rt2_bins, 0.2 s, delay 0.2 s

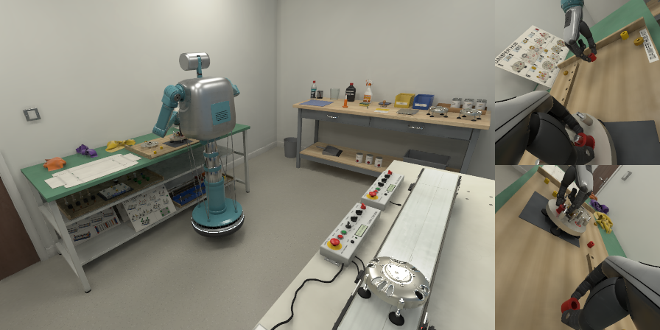R 431 -268 64, 0 0 -100, 50 87 0, 7, tips 15 31 125, 15 63 126, 6 44 67. L 393 -13 80, 0 0 -100, -65 76 0, 11, tips 15 -29 124, 15 -66 125, 7 -44 66. Base. Camera -1534 1245 739, 62 -67 -41, -75 -66 -4

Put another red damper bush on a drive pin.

0 133 164 138 129 127 128 255 128 128 128 128 128 128 128 128 128 128 135 149 128 128 128 208 128 130 128 128 126 128 128 128 132 128 128 128
